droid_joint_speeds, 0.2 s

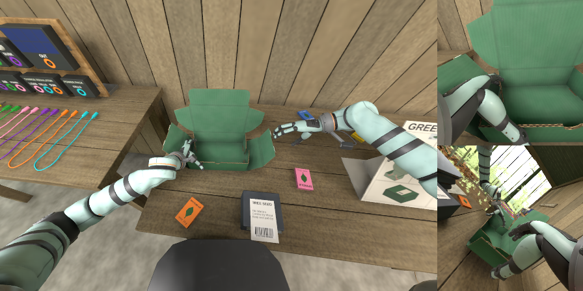R joints 40 69 -30 93 152 -74 -52, 487 -241 152, 6 42 -90, 11 90 43, 70, tips 12 -2 104, 18 81 105, 3 80 105. L joints 31 40 -43 120 29 -72 121, 486 74 57, 22 -63 -75, -95 -32 -1, 81, tips 12 31 89, 18 -110 90, 2 -113 90. Torso joints 222. Base. Head 0 44. Camera 150 -1 557, 61 0 -79, 0 -100 0

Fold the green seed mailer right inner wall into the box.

[-0.66, -0.52, 0.79, -0.54, 0.21, -0.81, -0.26, 0.13, 0.000, 0.000, 0.000, 0.000, 0.000, 0.000, 0.000, 0.000, 0.000, 0.00, 0.00, 0.00, -0.01, 0.00, 0.00, 0.00, 0.00, 0.000, 0.000, 0.000, 0.000, 0.000, 0.000, 0.006, 0.009, 0.004, -0.001, 0.000, 0.000, 0.00, 0.00, 0.00]
